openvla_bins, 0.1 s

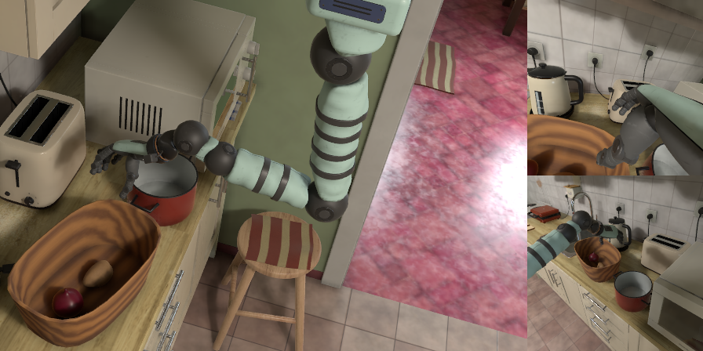R -348 12 1722, -50 78 39, -73 -61 29, 75, tips 15 2 125, 25 92 126, 5 92 125, -15 93 122, -38 92 108. Camera 1460, 15 -73 -67

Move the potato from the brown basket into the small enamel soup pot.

125 146 130 133 128 128 200 128 128 128 128 128 128 128 128 128 128 128 128 128 128 128
